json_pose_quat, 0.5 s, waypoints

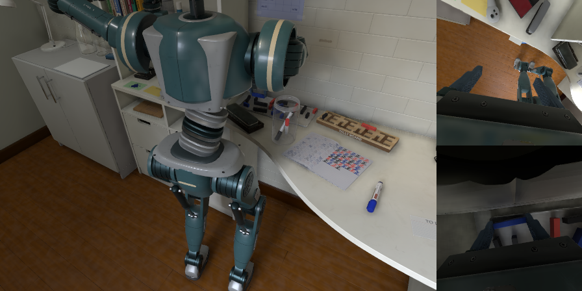R 595 -20 27, 34 -4 -94, -10 -99 1, 67. L 313 337 355, 0 0 -100, 0 -100 0, 110. Base. Camera -684 -364 756, 71 33 -63, 38 -92 -5
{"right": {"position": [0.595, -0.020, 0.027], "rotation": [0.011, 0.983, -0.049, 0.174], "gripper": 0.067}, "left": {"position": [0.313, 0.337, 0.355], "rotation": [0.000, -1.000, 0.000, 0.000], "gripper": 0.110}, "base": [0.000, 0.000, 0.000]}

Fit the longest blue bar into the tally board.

{"right": {"position": [0.595, -0.020, 0.036], "rotation": [0.012, 0.983, -0.050, 0.174], "gripper": 0.057}}
